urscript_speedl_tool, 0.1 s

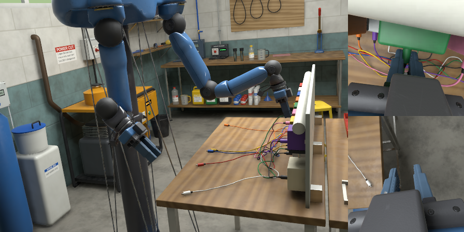R -110 429 1084, 64 73 -23, -33 0 -94, 28. L 480 474 1554, 26 96 -10, -38 0 -93, 14. Base. Camera 681, -3 27 96, 100 10 0

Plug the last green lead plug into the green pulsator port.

speedl(in_tool([0.000, 0.000, 0.000, 0.00, 0.00, 0.00]), a=5) # right
rq_move(178) # right
speedl(in_tool([0.051, -0.001, 0.012, 0.00, 0.00, 0.00]), a=5) # left
rq_move(255) # left
set_base([0.000, 0.000, 0.00])
